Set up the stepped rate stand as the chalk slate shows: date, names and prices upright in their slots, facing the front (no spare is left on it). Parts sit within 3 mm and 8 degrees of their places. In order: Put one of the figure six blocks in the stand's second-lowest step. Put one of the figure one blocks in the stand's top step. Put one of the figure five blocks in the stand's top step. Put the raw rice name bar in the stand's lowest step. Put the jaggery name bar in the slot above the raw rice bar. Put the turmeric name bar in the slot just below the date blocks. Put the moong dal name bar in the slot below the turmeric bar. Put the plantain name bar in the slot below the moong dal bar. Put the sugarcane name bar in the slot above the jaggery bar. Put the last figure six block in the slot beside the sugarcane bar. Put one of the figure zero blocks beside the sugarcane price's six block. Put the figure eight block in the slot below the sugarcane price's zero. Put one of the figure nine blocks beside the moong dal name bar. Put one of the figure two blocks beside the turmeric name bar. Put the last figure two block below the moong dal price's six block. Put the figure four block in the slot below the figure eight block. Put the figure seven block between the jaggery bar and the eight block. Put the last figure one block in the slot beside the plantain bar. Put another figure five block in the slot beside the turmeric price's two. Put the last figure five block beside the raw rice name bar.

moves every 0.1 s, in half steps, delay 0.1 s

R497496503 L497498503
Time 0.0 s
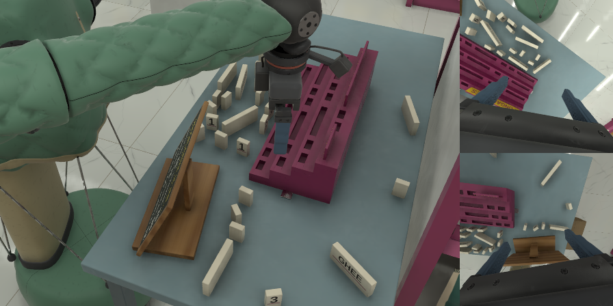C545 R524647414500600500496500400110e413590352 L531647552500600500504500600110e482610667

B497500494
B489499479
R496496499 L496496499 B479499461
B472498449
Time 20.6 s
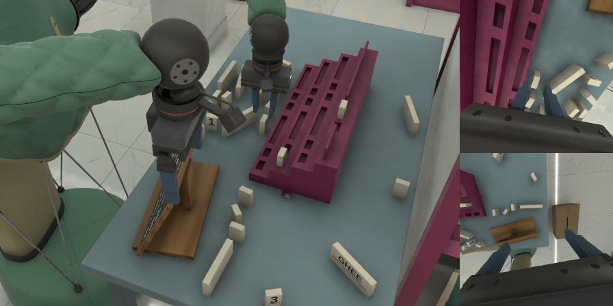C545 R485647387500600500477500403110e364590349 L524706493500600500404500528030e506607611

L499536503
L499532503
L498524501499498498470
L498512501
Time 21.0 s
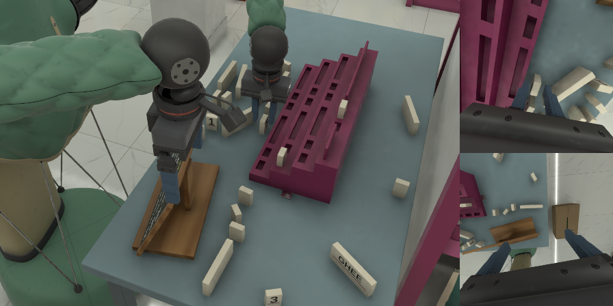C545 R486647388500600500477500403110e364590349 L524713493500600500404500528030e508610610

L497502502500500500500
hold
L499496503
hold
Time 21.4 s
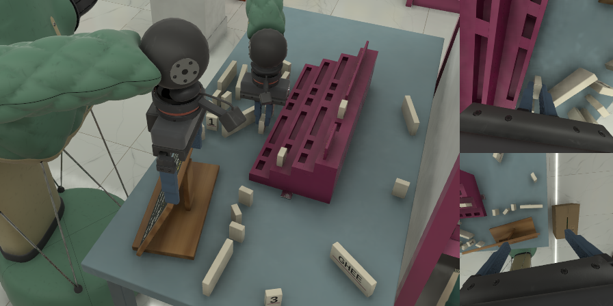C545 R485647388500600500477500403110e364590349 L524714493500600500404500528013e508610610

L499494503e503500489
L499474503e496490493
L502450499500496500500
L513428490500480500500
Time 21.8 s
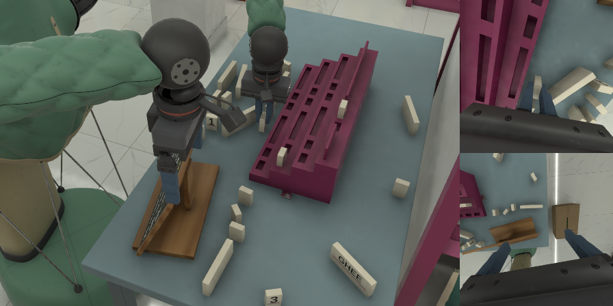C545 R485647388500600500477500403110e364590349 L524709493500600500404500527013e507607610

L526420482500462500500
L535434477500438500500e490464464
L537454476500418500500e491462454
L535470477500410500500e491466450
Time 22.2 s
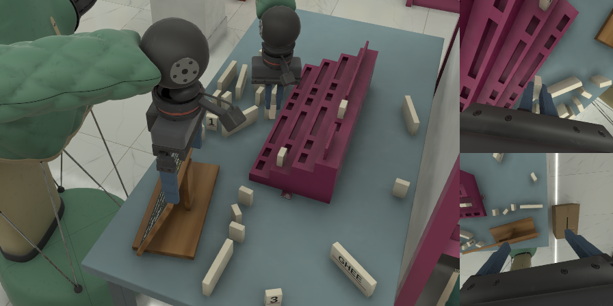C545 R485647388500600500477500403110e364590349 L531696488500600500401500485013e504599605

L533476478499410498500e492470451
L533478481499408498500e491472450
L532476479499408498500e491470445
L532478479500408500500e490472441
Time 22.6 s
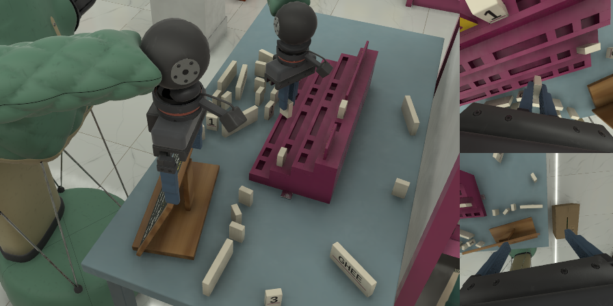C545 R485647388500600500477500403110e364590349 L538692483500600500430500428013e500591596

L533476478500406500500e501490451
L533478478500408500500e509506460
L533480481500408500500e508506458
L533478481500406500500e512512462
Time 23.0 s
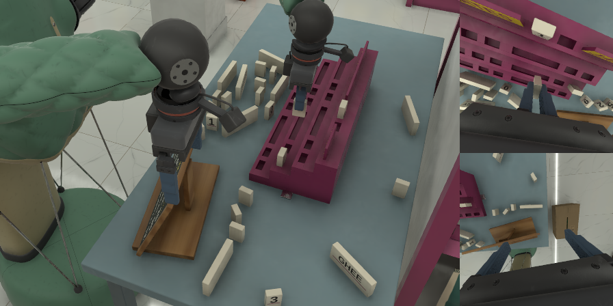C545 R485647388500600500477500403110e365590349 L545688478500600500490500400013e499588589

L532478479499408498500e512514462
L533478478499406498500e518520464
L532476479500408500500e508510455
L533476478500408500500e515518459
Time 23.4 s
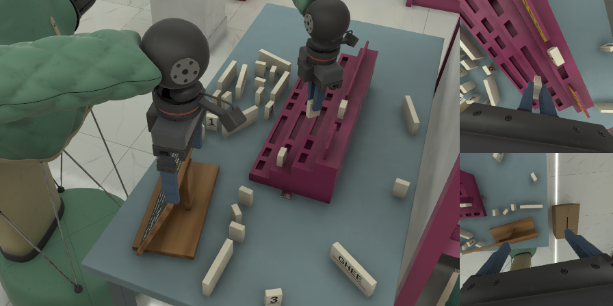C545 R485647388500600500477500403110e364590349 L552684474500600500554500416013e500589583

L534476475500412500500e512516453
L542478473500422500500e516522449
L544482472499440498500e523536453
L532500479499464498500e528542465
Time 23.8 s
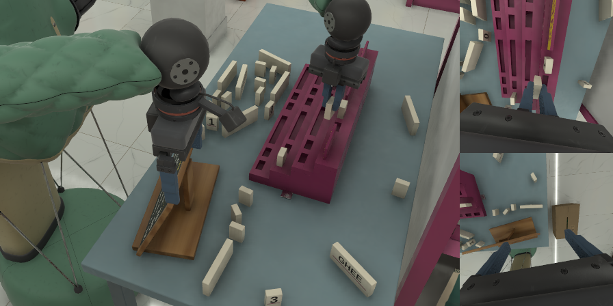C545 R485647387500600500477500403110e364590349 L561680467500600500590500456013e502592576

L518516491
L504514500500496500500
hold
hold
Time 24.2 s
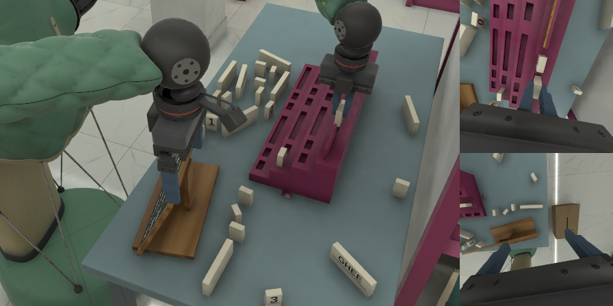C545 R485647388500600500477500403110e364590349 L563682466500600500593500463013e504595574

hold
hold
hold
hold
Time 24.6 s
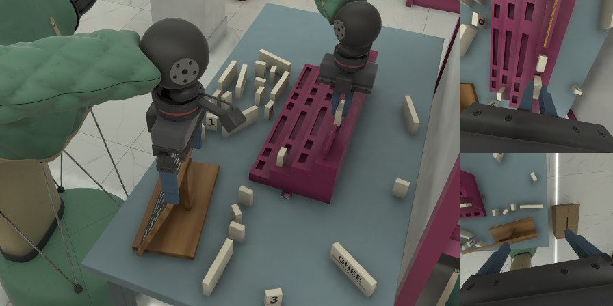C545 R485647387500600500477500403110e364590349 L563682466500600500593500463013e504595574

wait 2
L498500501
L497506499
L498518501
L497524502
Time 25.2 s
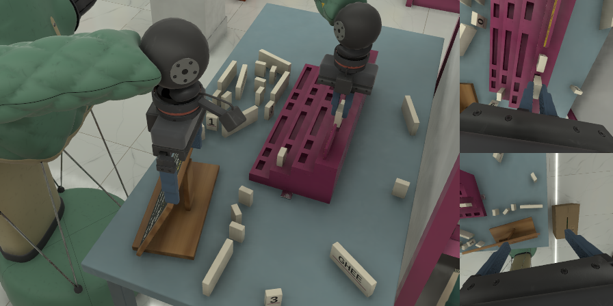C545 R485647388500600500477500403110e364590349 L563683465500600500593500463013e504595574

L498524504
L498516504
L498508504
hold
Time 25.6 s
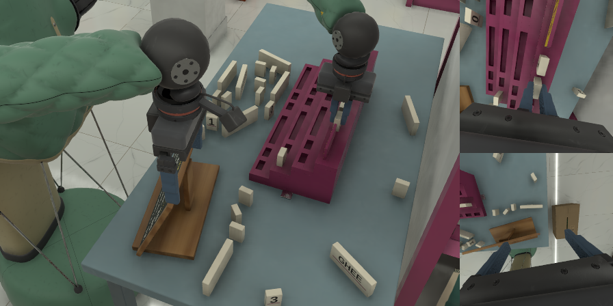C545 R485647388500600500477500403110e364590349 L563688466500600500593500463013e505597574

hold
L498500501500500500514
hold
hold
hold
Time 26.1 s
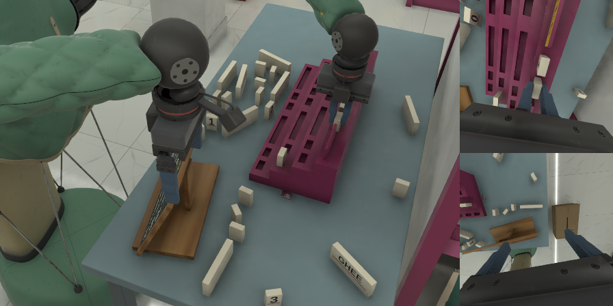C545 R485647388500600500477500403110e364590349 L563689465500600500593500463027e505597573

L498482504
L498460504
L489454525
L475470564
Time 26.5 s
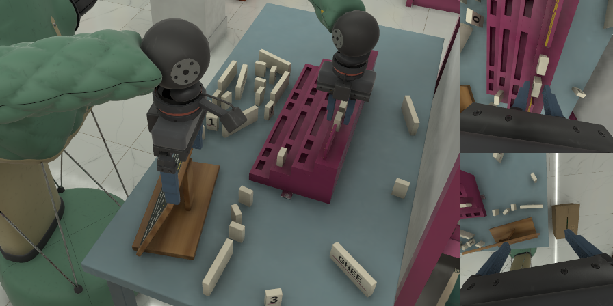C545 R485647388500600500477500403110e364590349 L563684466500600500593500463027e504594576

L463494599500502500503
L456516614
L454530614498504501500e500520602
L455534613e503536610
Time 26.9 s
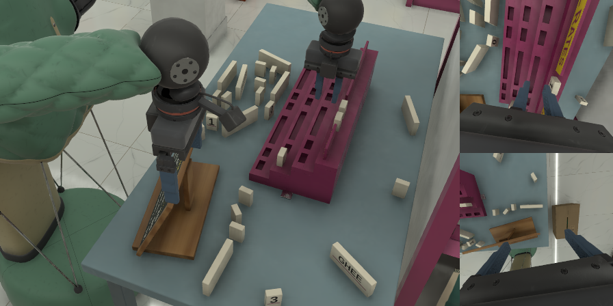C545 R485646388500600500477500403110e364590349 L555685485501600500593499462030e500592597

L457534612501504502500e497532604
L455532613501504502500
L453532612500504500500
L452534615500504500500
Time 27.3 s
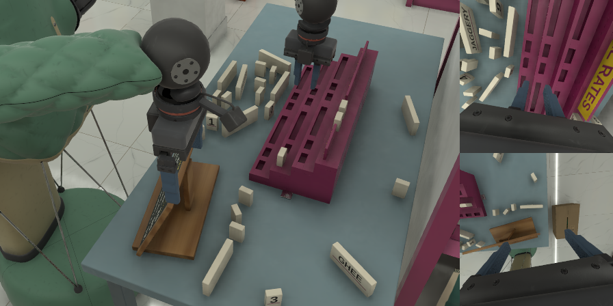C545 R485647388500600500477500403110e364590349 L547692508500600500591500459030e496596621

L457534607e481538593
L464536591501502502500e494566592
L475538564e509582574
L487536536e516570542
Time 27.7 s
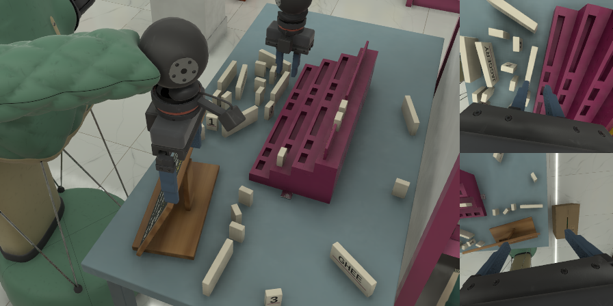C545 R485647388500600500477500403110e364590349 L538700528500600500591500458030e493607641

L495526515
hold
L497498499
hold
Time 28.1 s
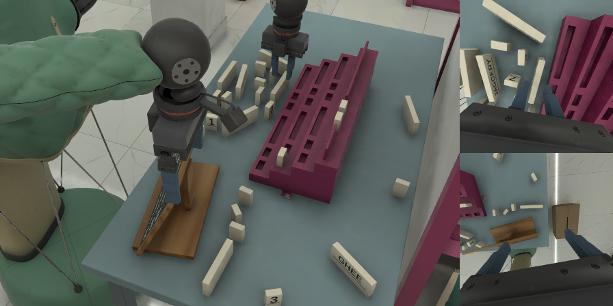C545 R486647388500600500477500403110e364591349 L538705531500600500591500458030e494611644

hold
L498512501
L496526498
L495538499
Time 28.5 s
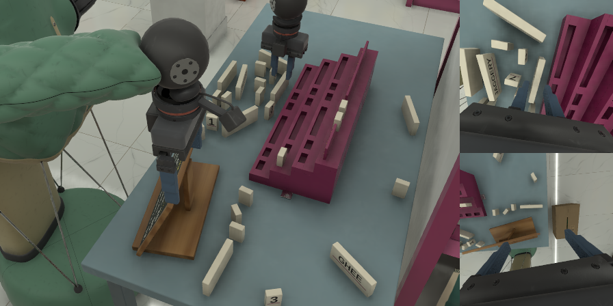C545 R485647388500600500477500403110e364591349 L537706530500600500591500458030e495612643

L496540500
L498534501
L499524503499500498500e517530497
L499512503e513526499
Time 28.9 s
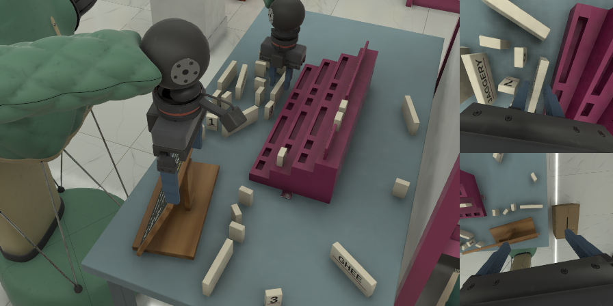C545 R485647388500600500477500403110e364591349 L537714530500600500591500458030e497616642

hold
hold
L498496501500500500470
hold
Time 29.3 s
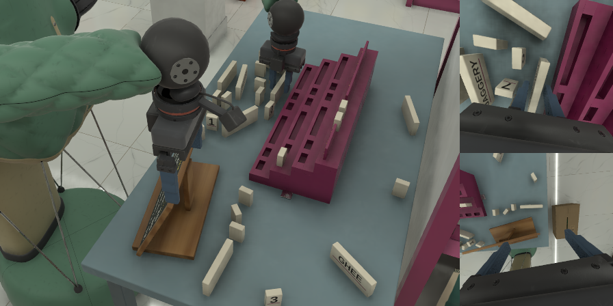C545 R485647388500600500477500403110e364591349 L537715530500600500591500458030e497617643

L499498503
hold
hold
hold
L499494503
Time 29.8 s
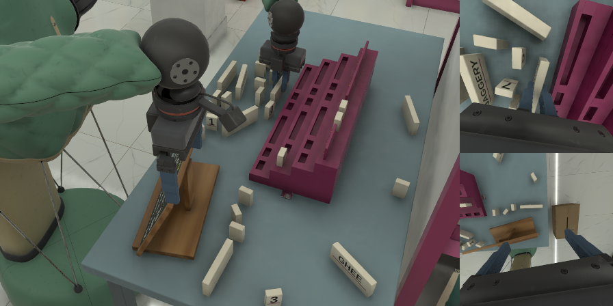C545 R485647388500600500477500403110e364590349 L537715530500600500591500458013e497617643

L499474503
L503450505
L528434523500496500500
L559432544500494500500
